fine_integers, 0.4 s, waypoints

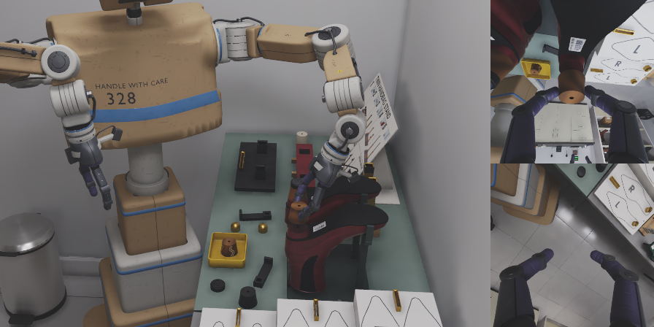R 386 -168 341, 7 13 -99, 96 26 10, 57, tips 0 -37 146, 0 36 147. L 460 280 259, -9 -43 -90, 98 -21 0, 35, tips 0 25 146, 0 -26 146. Base. Camera 1560 -250 1106, -81 29 -51, 33 94 1
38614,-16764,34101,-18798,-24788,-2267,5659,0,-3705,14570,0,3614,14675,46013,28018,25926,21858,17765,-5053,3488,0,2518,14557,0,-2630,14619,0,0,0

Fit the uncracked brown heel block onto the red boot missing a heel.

38610,-16761,34101,-18795,-24783,-2279,5618,0,-3707,14583,0,3587,14672,45995,28024,24966,21857,17766,-5044,2038,0,870,13986,0,-129,13725,9,6,-2
